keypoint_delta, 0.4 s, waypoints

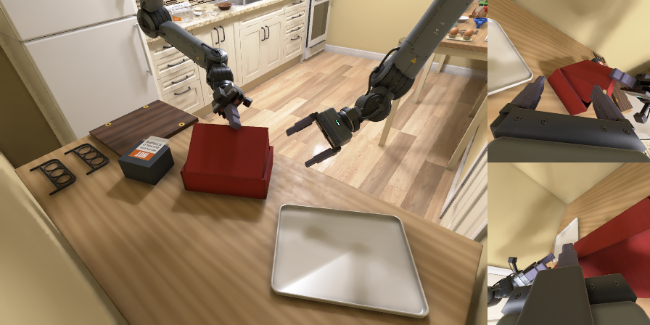R -47 397 647, 22 24 -94, -73 69 0, 0. L 124 430 567, -90 37 -25, -41 -46 79, 90. Base. Camera 1430, -4 64 77, 100 6 0

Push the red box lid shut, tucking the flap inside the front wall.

R500501500504497500497503500 L491494420513479573467515568 B500500500
